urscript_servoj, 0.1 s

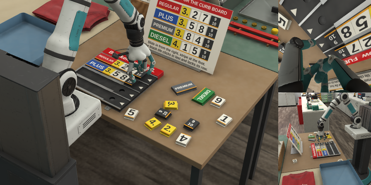R joints 1 27 115 -12 38 12, 534 -38 79, 0 -13 -99, 100 -6 1, 64, tips 0 -51 146, -20 7 93, 20 28 147, -20 28 147, 13 4 121. Torso joints 665. Base. Camera -823 -895 1280, 65 42 -63, 54 -84 0
servoj([0.0146, 0.4792, 2.0141, -0.2115, 0.6551, 0.2147])
rq_move(151)
set_thumb([0.000, -0.051, 0.146])
set_index([-0.020, 0.007, 0.093])
set_middle([0.020, 0.028, 0.147])
set_ring([-0.020, 0.028, 0.147])
set_little([0.013, 0.004, 0.121])
set_torso([0.665])
set_base([0.000, 0.000, 0.0000])

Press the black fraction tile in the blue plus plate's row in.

servoj([0.0133, 0.4787, 2.0126, -0.1821, 0.6604, 0.1918])
rq_move(152)
set_index([-0.020, 0.006, 0.093])
set_little([0.014, 0.005, 0.119])
